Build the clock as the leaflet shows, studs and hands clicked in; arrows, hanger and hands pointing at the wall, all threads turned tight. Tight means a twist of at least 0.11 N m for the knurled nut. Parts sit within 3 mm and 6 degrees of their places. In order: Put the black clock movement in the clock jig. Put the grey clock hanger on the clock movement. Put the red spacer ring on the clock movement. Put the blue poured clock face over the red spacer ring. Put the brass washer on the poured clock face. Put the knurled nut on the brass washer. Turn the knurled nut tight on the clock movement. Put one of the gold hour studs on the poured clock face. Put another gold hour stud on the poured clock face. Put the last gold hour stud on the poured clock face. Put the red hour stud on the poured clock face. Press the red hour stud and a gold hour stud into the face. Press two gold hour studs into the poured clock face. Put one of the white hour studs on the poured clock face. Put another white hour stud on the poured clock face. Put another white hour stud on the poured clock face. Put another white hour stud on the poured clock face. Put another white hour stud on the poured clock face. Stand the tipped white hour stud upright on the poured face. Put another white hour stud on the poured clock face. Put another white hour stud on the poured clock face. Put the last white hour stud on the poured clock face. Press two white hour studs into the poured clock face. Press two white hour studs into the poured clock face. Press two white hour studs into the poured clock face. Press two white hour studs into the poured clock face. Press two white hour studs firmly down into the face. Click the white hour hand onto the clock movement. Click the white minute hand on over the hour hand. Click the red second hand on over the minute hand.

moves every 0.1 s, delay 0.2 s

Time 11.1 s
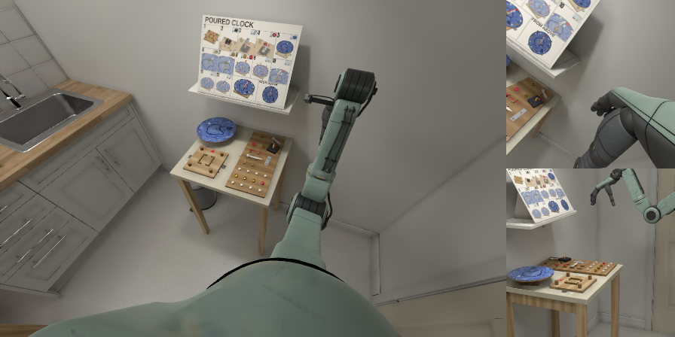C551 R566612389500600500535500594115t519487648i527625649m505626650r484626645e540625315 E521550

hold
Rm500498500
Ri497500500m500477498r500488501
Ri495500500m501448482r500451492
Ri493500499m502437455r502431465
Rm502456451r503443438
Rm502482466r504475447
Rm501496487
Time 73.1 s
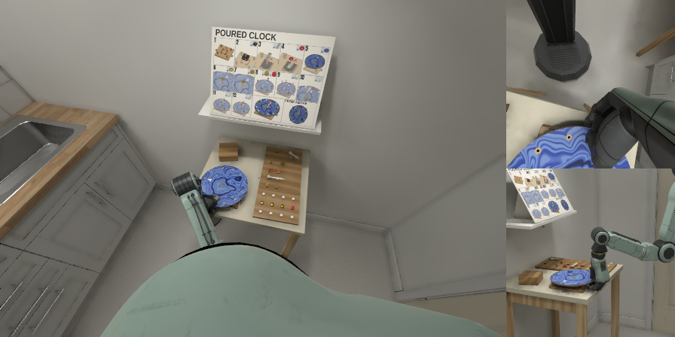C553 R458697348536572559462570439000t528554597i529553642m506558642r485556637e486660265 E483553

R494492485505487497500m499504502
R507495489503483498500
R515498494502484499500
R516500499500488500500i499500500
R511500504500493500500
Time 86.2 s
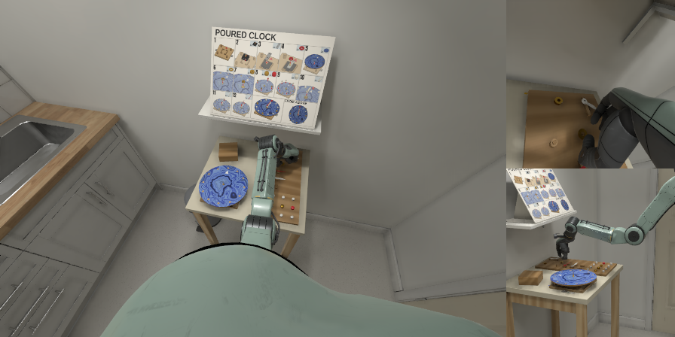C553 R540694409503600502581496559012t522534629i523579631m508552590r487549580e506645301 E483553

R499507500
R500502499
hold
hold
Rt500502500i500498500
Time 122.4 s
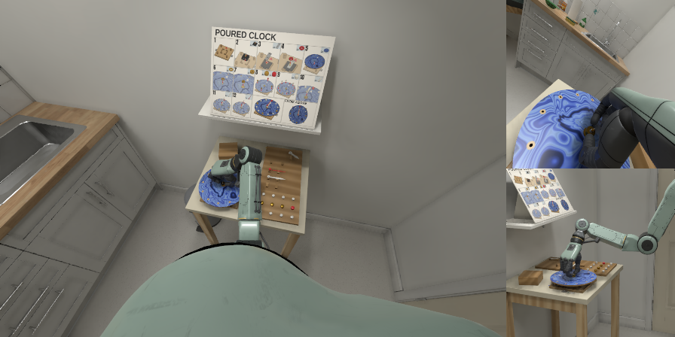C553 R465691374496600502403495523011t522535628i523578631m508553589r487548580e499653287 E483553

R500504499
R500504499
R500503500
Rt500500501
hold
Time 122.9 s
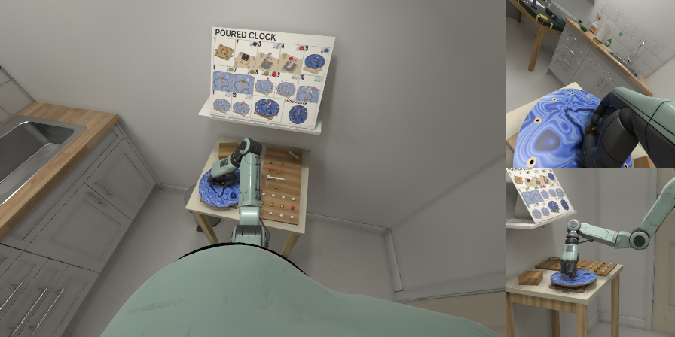C553 R465693374495600500400495498011t522535628i523578630m508553589r487548580e499649295 E483553

hold
R499500500
R499497500
hold
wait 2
Ri500497500
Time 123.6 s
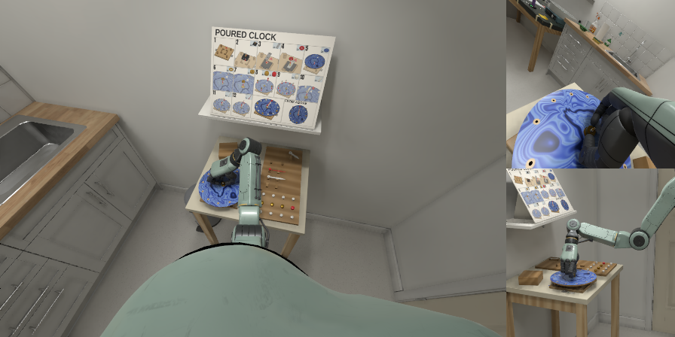C553 R465692374495600500400495498011t522535629i523578630m508553589r487548580e499649295 E483553

Ri500495500
hold
Ri500495500
Ri500495500
Ri500495500
Rt500501499i500499499
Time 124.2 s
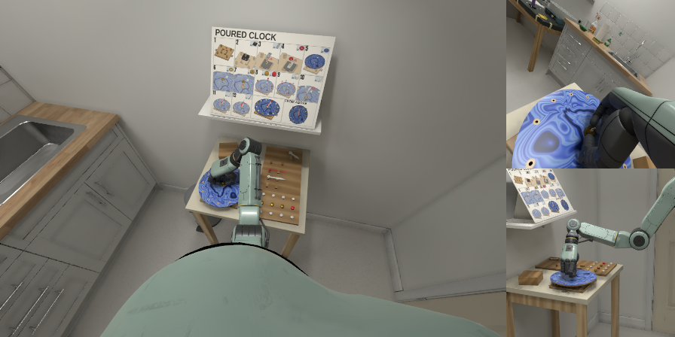C553 R465692374495600500400495498009t522535629i524573631m508553589r487548580e499649295 E483553

Rt501504498i501498498m500500499r500500499
Rt501506497i501496497m500500496r500500496
Rt501507497i501494497
R500499500500507500500m500500496r500500496
R500498500500521500500i501494497m500500496r500500497
R500499499500533500500m500500496r500500497
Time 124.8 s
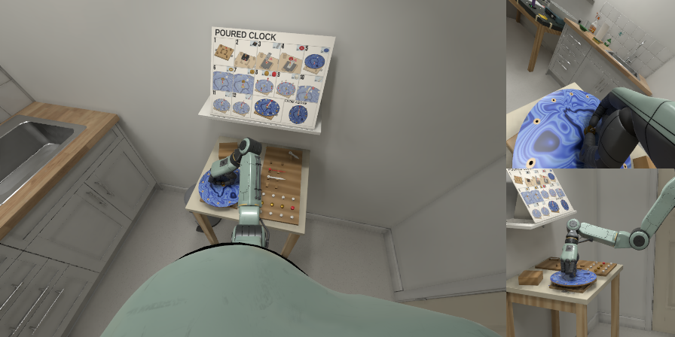C553 R465692374495600500400495500005t522537628i524570630m508553585r487548576e499649295 E483553

R501499499501539500500t500506498m500500496r500500497
R501499499501540500500m500500496r500501497
R501499500501538500500r500501497
R500499500500536500500m500501497r500501497
R500499500500535500500
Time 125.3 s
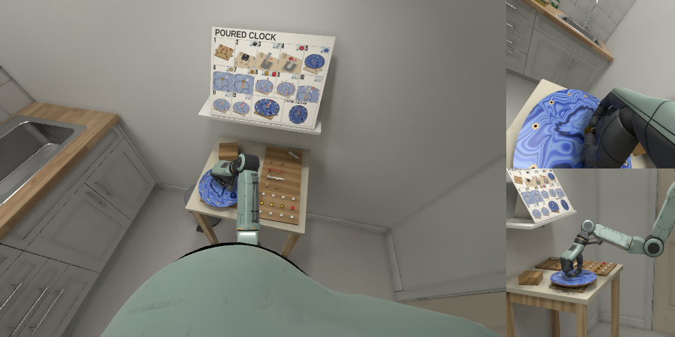C553 R466692374496600502420495560005t522537629i524570630m508553579r487549571e498657277 E483553

R500499499501533500500m500501498r500501498
R500499499501532499500
R500499499501532499500r499502499
R500499499501531499500
R500499500500531499500
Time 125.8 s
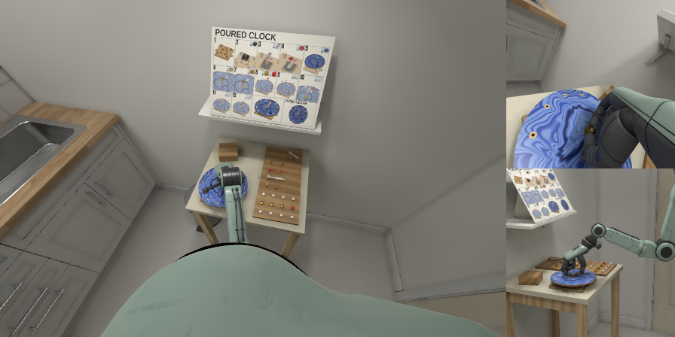C553 R466692374498600504472496596005t522537629i524570630m508554576r487550568e496661264 E483553

R500499500500532499500
R500499499500532499500
R499499499500533499500
R499500499500535499500
R499500499500536499500
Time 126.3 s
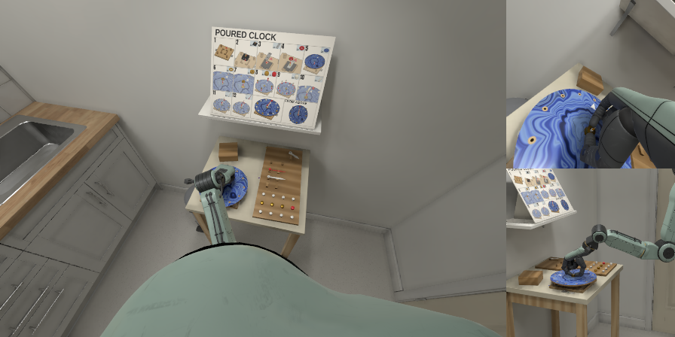C553 R467692373501600504538495593005t522537629i524570630m508554576r486552567e490660265 E483553

R499499499500538500500
R499499499499541500500
R498499499499539499500
R498498499499534499500
R499498499499523499500
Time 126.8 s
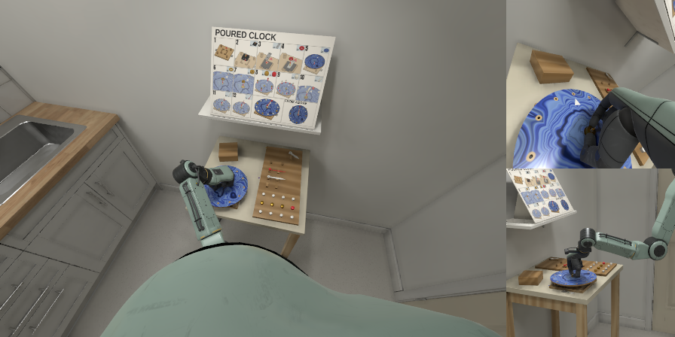C553 R467692373503600503586496550005t521537629i524570630m508554576r486552567e482656276 E483553

R499499500499510499500
hold
hold
Rt502504498i501495498
R500499500t500501499i500498499
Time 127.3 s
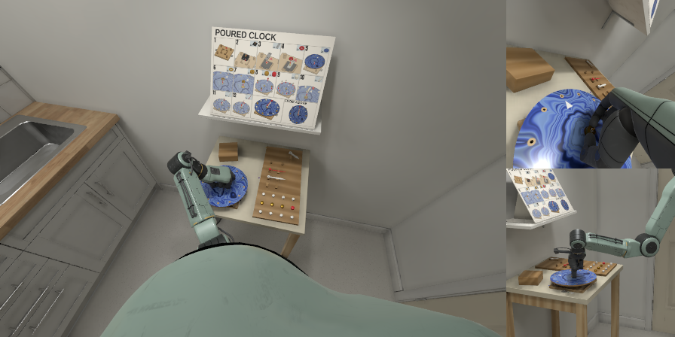C553 R467692373505600502597495525005t521537629i524570630m508554576r486552567e476651285 E483553

Rt500499500i500501500
hold
Rt500499500
Rt500499500i500500499
Rt500496500i500503500
Ri500504500
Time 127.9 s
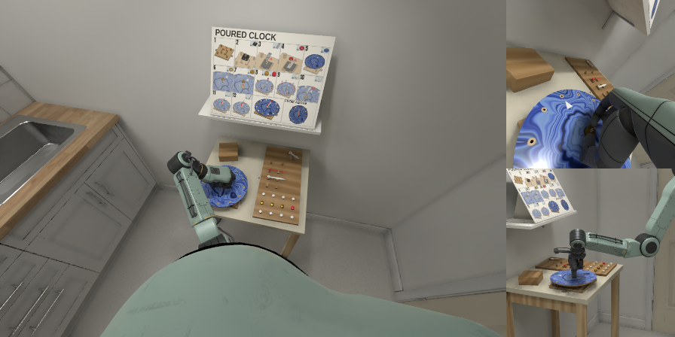C553 R467692373505600501597495525008t522536629i524572631m508554576r486552567e476651285 E483553

Rt500498500m500500501r500500501
Rt500502500i499503500m500499506r500498505
R500500500500498500500m500498509r501497508
R501499500500486500500m500498509r501497508
R501498500500472500500t501501500m500500507r500499506
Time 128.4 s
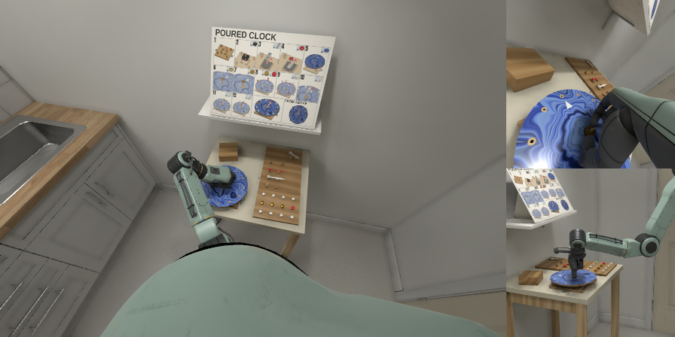C553 R467691373505600501597495526012t521534629i524577631m508553580r486550571e476651285 E483553

R502498500500463500500r500500504
R502499501500459501500
R501500501500459501500m500500501
R500500502501462500500m500500501
R500501502501464500500
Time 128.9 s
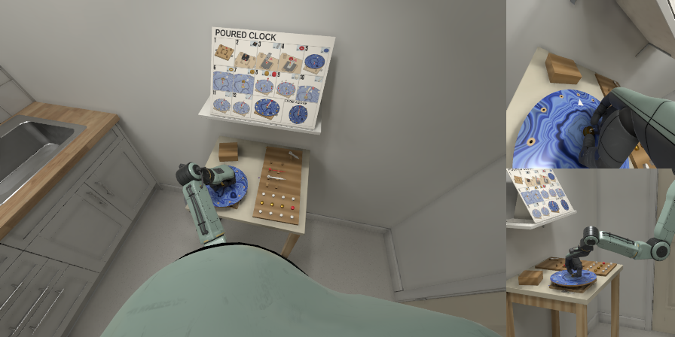C553 R467691373503600503565496576011t522535629i523578631m508552588r487548579e484657273 E483553

R500500501501466501500
R500500500501467501500
R500500501500468501500
R500500501500469501500
R500500502501469501500
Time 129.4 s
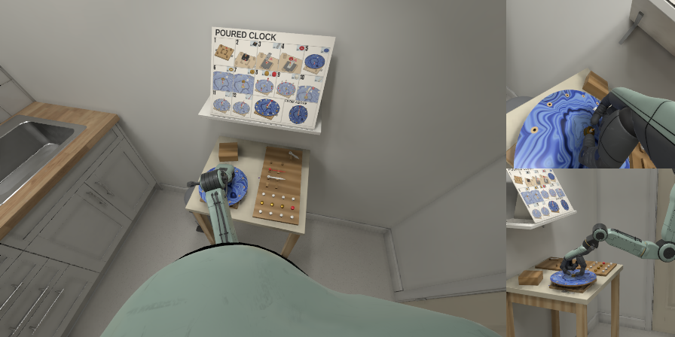C553 R467691374501600504499496600011t522535629i523578631m508552589r487548579e494661262 E483553

R499500501500469501500
R499499501500469501500
R500500501500467500500
R500500501500466500500
R499500501499465501500
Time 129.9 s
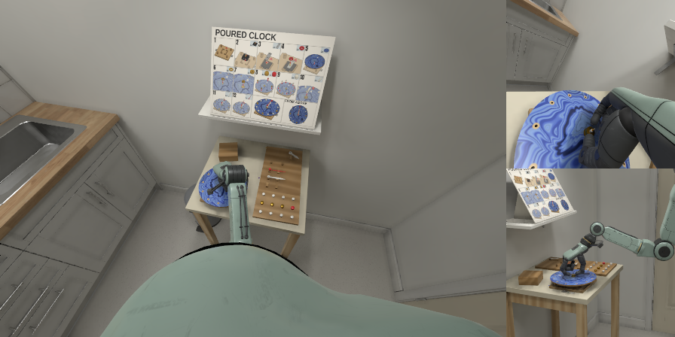C553 R466691374498600505448495585011t522535629i523578631m508552589r487548579e496661266 E483553

R499500500499463501500
R499500500499461500500
R499500500499461500500
R499501500499465500500
R499502500499473500500
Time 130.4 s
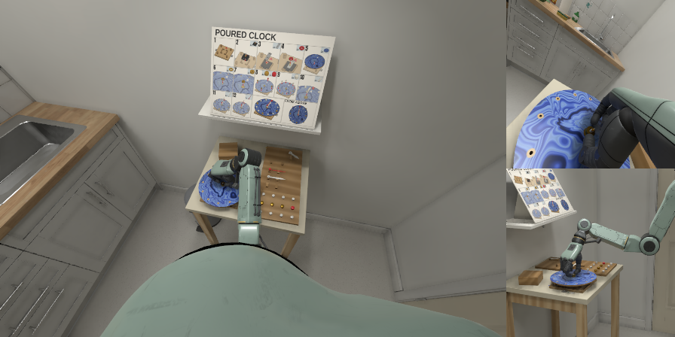C553 R465691374496600502405495531011t522535629i523578631m508552589r487548579e499655282 E483553

R499501500499485500500
hold
hold
Ri500498500
Ri501495500
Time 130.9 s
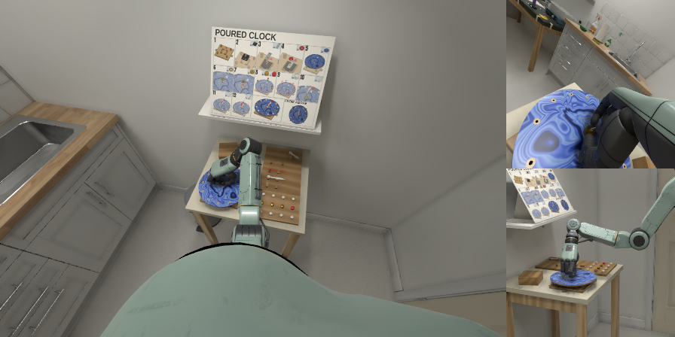C553 R465692374495600500400495498011t522535629i523578631m508552589r487548579e499649295 E483553

hold
Ri501495500
Ri500495500
Ri500495500
Rt500502499i500499499
